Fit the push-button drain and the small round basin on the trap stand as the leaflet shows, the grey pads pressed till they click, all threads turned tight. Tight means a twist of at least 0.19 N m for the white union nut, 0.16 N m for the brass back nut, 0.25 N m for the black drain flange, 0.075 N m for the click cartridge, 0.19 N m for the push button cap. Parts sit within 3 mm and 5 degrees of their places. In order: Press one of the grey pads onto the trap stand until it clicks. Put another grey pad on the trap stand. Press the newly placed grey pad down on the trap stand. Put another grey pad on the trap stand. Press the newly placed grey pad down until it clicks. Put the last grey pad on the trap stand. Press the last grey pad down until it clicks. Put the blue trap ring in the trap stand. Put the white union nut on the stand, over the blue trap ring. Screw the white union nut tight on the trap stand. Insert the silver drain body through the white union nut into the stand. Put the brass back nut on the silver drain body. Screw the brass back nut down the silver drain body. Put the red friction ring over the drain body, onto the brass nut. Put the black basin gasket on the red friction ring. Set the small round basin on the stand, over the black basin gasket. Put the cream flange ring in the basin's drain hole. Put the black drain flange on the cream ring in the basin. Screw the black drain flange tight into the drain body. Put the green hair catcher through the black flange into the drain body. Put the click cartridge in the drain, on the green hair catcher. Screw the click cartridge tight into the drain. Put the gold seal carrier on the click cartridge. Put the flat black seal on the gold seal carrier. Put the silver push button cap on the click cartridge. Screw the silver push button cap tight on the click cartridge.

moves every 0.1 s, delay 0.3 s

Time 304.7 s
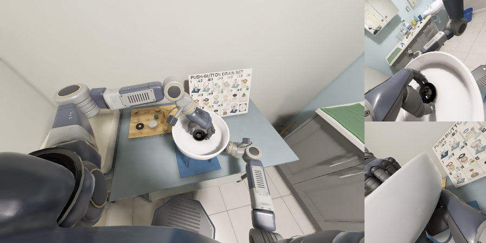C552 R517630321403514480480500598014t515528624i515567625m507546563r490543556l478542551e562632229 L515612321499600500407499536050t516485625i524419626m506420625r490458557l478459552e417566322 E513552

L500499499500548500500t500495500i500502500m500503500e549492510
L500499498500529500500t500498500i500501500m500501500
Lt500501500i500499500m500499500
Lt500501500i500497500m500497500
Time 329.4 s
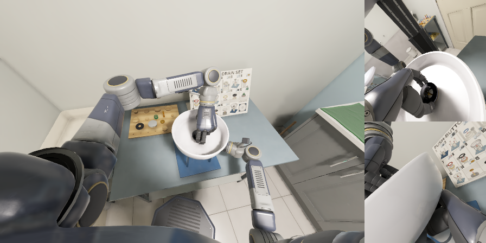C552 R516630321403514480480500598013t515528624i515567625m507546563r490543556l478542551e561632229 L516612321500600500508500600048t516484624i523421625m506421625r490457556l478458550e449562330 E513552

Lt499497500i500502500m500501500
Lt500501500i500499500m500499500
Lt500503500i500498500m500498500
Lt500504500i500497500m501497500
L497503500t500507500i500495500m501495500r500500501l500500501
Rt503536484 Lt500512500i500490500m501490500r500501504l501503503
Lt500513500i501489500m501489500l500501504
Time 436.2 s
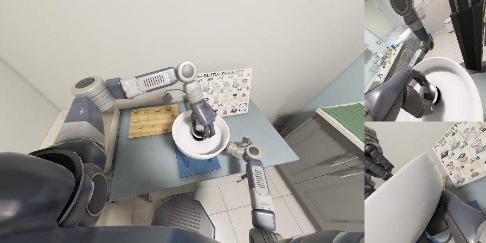C552 R517629321403514480480500598015t515527624i515568625m507546563r490543556l478542551e562632229 L516604321501600500444500583052t515487625i524421625m507419625r490457556l478459551e430561327 E513552

Lt500502500i500498500m500498500
Lt500503500i500497500m500497500
L500500499t500503500i500497500m500497500
Li500497500
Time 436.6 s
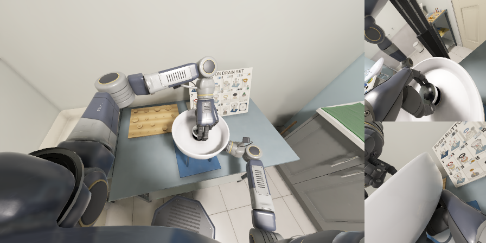C552 R517629321403514480480500598015t515527624i515568625m507546563r490543556l478542551e561632229 L515604321500600500492500600053t515488625i524420625m507419626r490457556l478459551e444560329 E513552

Lm500499500r500501502l500501501
L499500499500499500500t500503500i500497500m500498500r500503503l501502505
L499500499500480500500i500497500m500498500r500502506l501501504
L499500499501456500500r500501504l501502504e456504494
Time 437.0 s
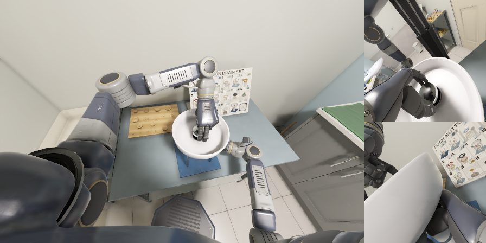C552 R517629321403514480480500598015t515527624i515568625m507546563r490543556l478542551e562632228 L516604321500600500492500600060t515491625i524417625m507415625r490457556l478459551e445560329 E513552

L498500499501444500500l501501504e447500490
L498499499500442499500r500500502e447494486
L499499499500444499500r500500502l500499503
L500499499500448499500r500500502l500500502e462480484
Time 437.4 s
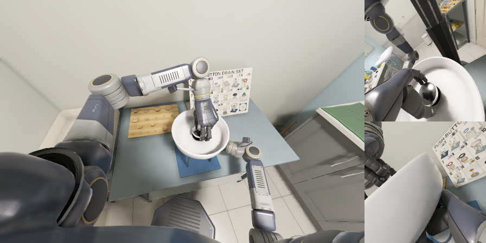C552 R516629320403514480480500598015t515527624i515568625m507546563r490543556l478542551e561632228 L515605321499600501461499592065t515493625i524413625m507413625r490459561l478460555e436561328 E513552

L500499499500453499500r500500502
L500500498500460499500r500500502l500500501e487461489
L500500498500465499500r500500502
L500500498500466499500e503473495
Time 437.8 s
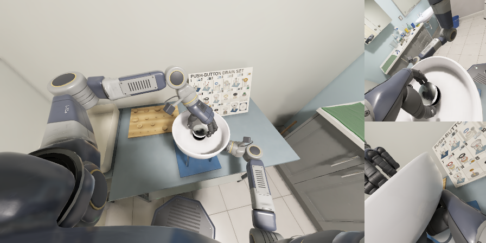C552 R517629321403514480480500598015t515527624i515568625m507546563r490543556l478542551e562632229 L515604321499600500405499532066t515494625i524413625m507413625r490459563l479461559e416555322 E513552

L500500498500466500500e506497502
L500499498500465500500e511516509
L501499499501464500500e519528515
L501499500501460500500e530523518
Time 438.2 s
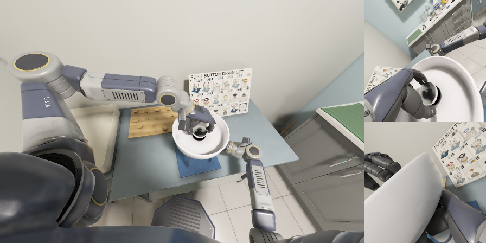C552 R517629321403514480480500598014t515527624i515568625m507546563r490543556l478542551e562632229 L515605321499600500403499476066t515494625i524413625m507413625r490460566l478461560e413541319 E513552

L500500499500455500500
L501500499500450500500t500501500i500501500e557494516
L501500499500445501500t500493500i499505500m500504499r500500499l501500499e568492512
L500499499501450501500t500497500i500506500m500505500r500500501l501500500e560484505
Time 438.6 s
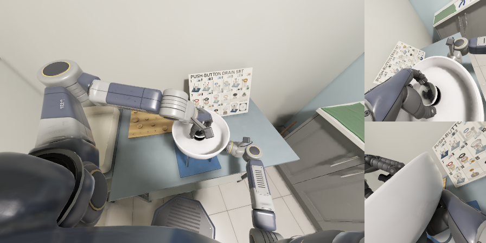C552 R517629321403514480480500598015t514527624i515568625m507546563r490543556l478542551e562632229 L515605321500600500430500428066t515494625i524413625m507413625r490459566l478461560e421549324 E513552

L499499499501471502500t500497500i500505500m500505500
L499499499t500497499i500503500m500504500r500500501e513492499
Lt500497500
L499500498500500500500t500500499m500501500
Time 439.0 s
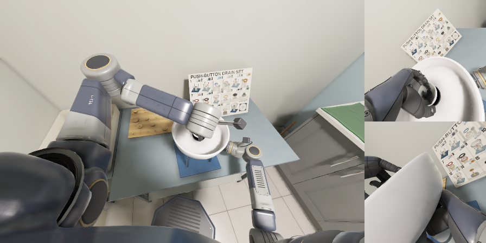C552 R517629321403514480480500598015t515527624i515568625m507546563r490543556l478542551e562632229 L516605321501600500499500400058t515490625i523417625m507416625r490460565l479461559e446545328 E513552

Lt500489499i500506500m499506499r500500498l500500498
Lt501478497i499512499m499511498r500500497l500500497
L499499499t501476496i499513498m499513497
L499499499500507500500t501480497r500500497l501500497
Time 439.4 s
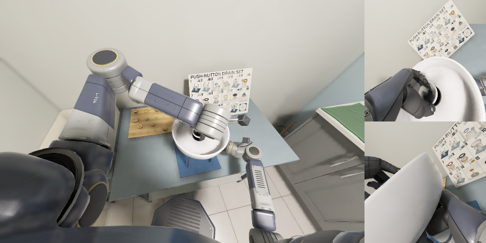C552 R517629321403514480480500598015t515527624i515568625m507546563r490543556l478542551e562632229 L516605321500600500507500400055t515489624i524419625m507418625r490460566l479461560e449543328 E513552

L499499499500527500500t501485498i499509499m500510498r500500497
L499499499499545500500t500490499i500507499m500507499l501499498e447500494
L498499499499551500500t500493500i500505500m501506500r500500497l500500498
L498499499500551499500t499495500i500504500m500504500l500500498e440508484
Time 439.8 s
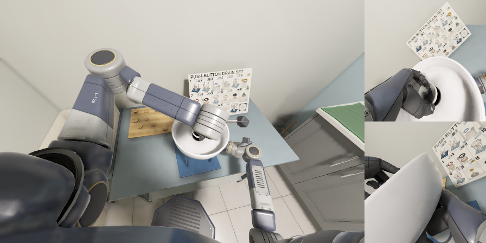C552 R517629321403514480480500598015t515527624i515568625m507546563r490543556l478542551e561632228 L515605321499600500497500400051t516486624i524421625m506419625r490460563l479461556e448543328 E513552

L499500498500546499500t498496500i499503500m500504500r500499498l500499498e451502483
L499500498499541500500t498497500l500499500
L499500499499539500500r500499500
L499500500499538499500t499495499i500505499m500505499e481515493
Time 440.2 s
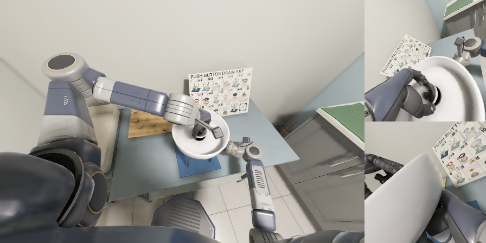C552 R517629321403514480480500598015t515527624i515568625m507546563r490543556l478542551e562632228 L515604321499600500430500429053t516487625i524421625m506419626r490460560l479461554e424544324 E513552

L498500500500537499500t499492499i500506500m500506499
L499500500500538500500t499491499r499499498l500499499e499522502
Re502499500 L499499500499540500500l500499498
L499499500499541500500t499494499i500505499m500505499
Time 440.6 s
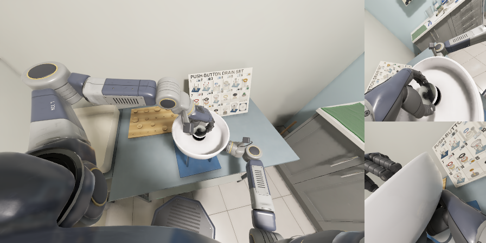C552 R517629321403514480480500598015t515527624i515568625m507546563r490543556l478542551e562632229 L515605321500600500402500479053t515488624i524421625m506419626r490459559l479460554e412548320 E513552

L499500500500546501500t499495500i500504499
L499500500500551501500t499496500m500504499r500500501l500501501e541515516
L500500500499554501500
L500499500499553501500e550501513
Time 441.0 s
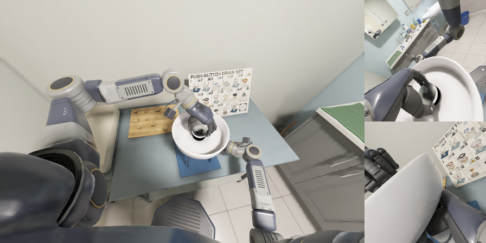C552 R517629321403514480480500598015t514527624i515568625m507546563r490543556l478542551e562632229 L515605321500600501408500539053t515487624i524420626m506419626r490458557l478459552e415559322 E513552

L500499500499536500500t500498500i500502500m500502500
L499499500500514501500t500501500i500499500m500499500r500500499l500499499
L499499500500503501500t500502500i500498500m500498500
L499499499t500503500i500497500m500497500
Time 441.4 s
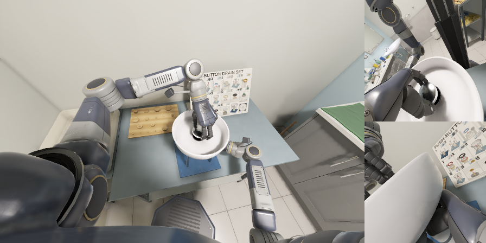C552 R517630321403514480480500598015t514527624i515568625m507546563r490543556l478542551e562632229 L516605321500600500461500592053t516488624i524420625m506418625r490458559l478460553e434563328 E513552

Lt500503500m500497500
Li500498500m500498500
Li500498500m500499500r500500502l501502502
L500500499500498500500t499502500i500497500m500499500l500501503
L499500499501481500500t499503500i499497500m500498500r500501506l501502505e482499497
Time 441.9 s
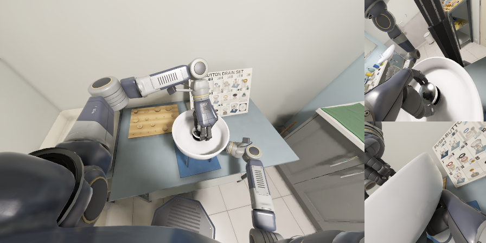C552 R517630321403514480480500598015t514527624i515568625m507546563r490543556l478542551e562632228 L515605321500600500467500594060t516491625i524417625m506415625r490458558l478459552e438563328 E513552

L499500499501460500500
L498499499500449500500m500499500r500501505l501501504e452496487
L499499499500447499500
L499499498500450499500e462482485
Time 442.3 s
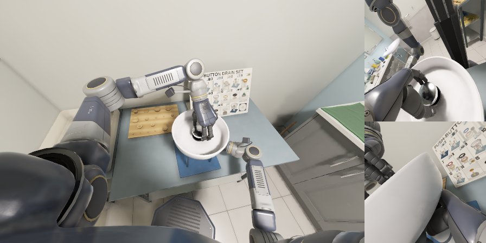C552 R517629320403514480480500598015t515527624i515568625m507546563r490543556l478542551e561631228 L515605321499600501448499586065t515493625i524414625m506413625r490459562l478461556e434563328 E513552

L500499498500454499500r500500501e474468487
L500500499500457499500e483458488
L500500498500461499500
L500499497500464500500e503466495
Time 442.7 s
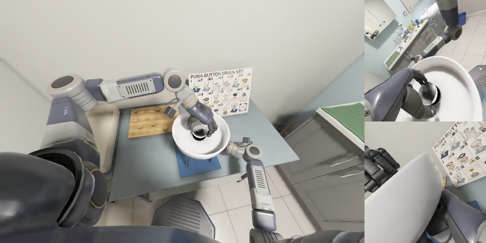C552 R517629321403514480480500598015t515527624i515568625m507546563r490543556l478542551e562632228 L515605321499600500403499525066t515494625i523413625m506413625r490460565l479461559e416558322 E513552

L500499498500465500500e509488502
L501501498500463500500e515514511
L501500499500461500500e523530517
L501498500501457500500e534526520
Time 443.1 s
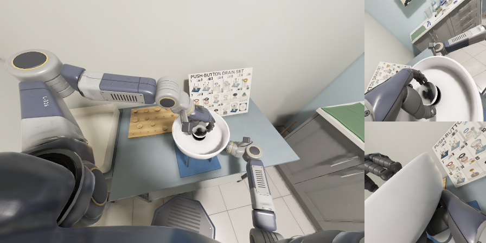C552 R517629321403514480480500598015t514527624i515568625m507546563r490543556l478542551e562632229 L515604321499600500405499468066t515494625i523413625m506413625r490460566l479461559e413540318 E513552

L500499500501452500500
L501500499500448500500t500498500i500501500m500501500e561496515
L501500499500447501500t501490500i500505500m500505499r500500499l500500499e565491510
L500499499501457501500t500496500m500505500r500500501l500500501e552485503
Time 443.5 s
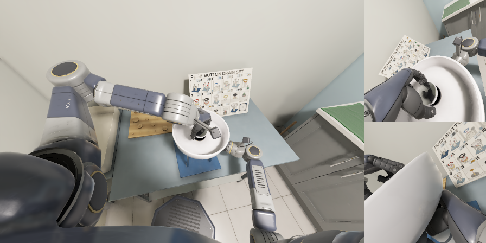C552 R517629321403514480480500598015t514527624i515568625m507546563r490543556l478542551e562632229 L515605321500600500441500419066t515494625i523413625m506413625r490460566l479461559e423549324 E513552

L499499498501477501500t500496500i500505500m500505500
Rt499515496i503484496 Lt500497500i500502500m500501500r500500501l501500501
Lt501483498i500508500m500507499r500500498l501499498
L499500499t502471494i499514498m500513497r500500497
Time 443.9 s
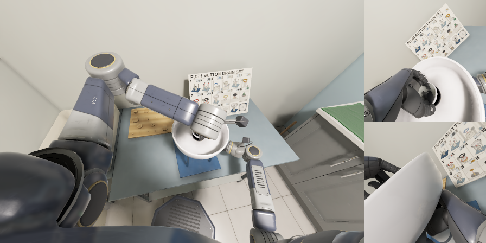C552 R517629321403514480480500598015t515527624i515568625m507546563r490543556l478542551e562631229 L515605321501600501505501400057t515489625i523417625m506417625r490460566l478461559e446545328 E513552

Lt502470493i499516498m499513497r500500497l501500497
L499500500500510500500t501474494m500512497r500500497l501500497
L499499500499532500500t500482497i499511499m500509499r500500497e465496496
L499499500499547500500t500488498i499508499m501506499r500500497l500500498
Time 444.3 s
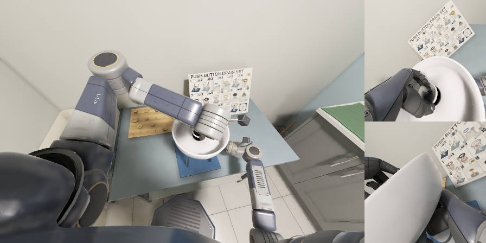C552 R517629321403514480480500598014t514527624i516568626m507546563r490543556l478542551e562632229 L515605321500600500507500400051t516485624i524419625m506420625r490460564l479460558e449545328 E513552

L498499499500552500500t500491499i499506500m500504500r500500497l500500498e438504488
L498499499500551500500t500494500i499504500m500502500l500500498
L499499499500545500500t499495500i499503500m500501500r500499498l500499498e453503484
L499500499499541499500t498497500l500499499
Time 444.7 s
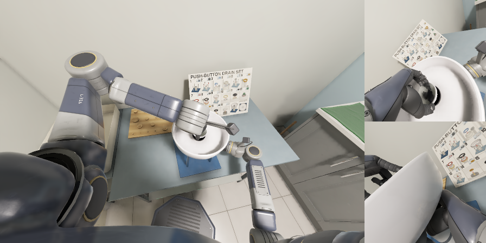C552 R517629321403514480480500598014t514527624i516568626m507546563r490543556l478542551e562632229 L516605321499600500458499409051t516486624i525420625m506421625r490460561l479461555e436544327 E513552

L499500500499539499500i499503500m501501500r500499501l500499501e476510489
L499499500500538499500l500500502
L499499500500538499500t499495500i499504500m501502500r500500502
Re500500501 L500499500500539499500t499494499i499505499m500503499e502522503
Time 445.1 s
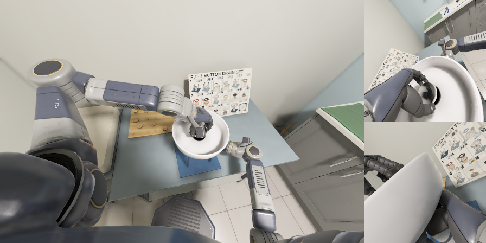C552 R517629321403514480480500598014t514527624i516568626m507546563r490543556l478542551e562632229 L515605321499600500411499455052t516486625i524419625m506419625r490459559l479460553e416547321 E513552

L500499500500540500500i499506499r500500499l500500499
Rt501515496 L500499500500542500500t499494499e520524510
L500499500499547500500i499505500r500499498
L500499500500552500500e539511515
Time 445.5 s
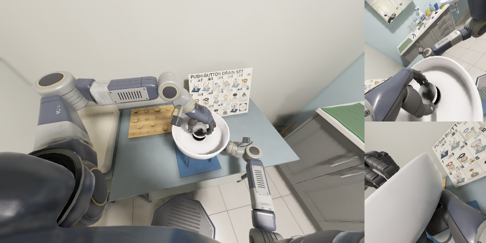C552 R517629321403514480480500598014t514527624i516568626m507546563r490543556l478542551e562632229 L515605321499600500401499511052t516486624i524419625m507419625r490459561l478460555e412554320 E513552

L500499500500555500500
L500498500499551500500t499496500i499504500e548501512
L500498499499532500500t500499500i500502500m500501500
Lt500501500i500499500m500499500
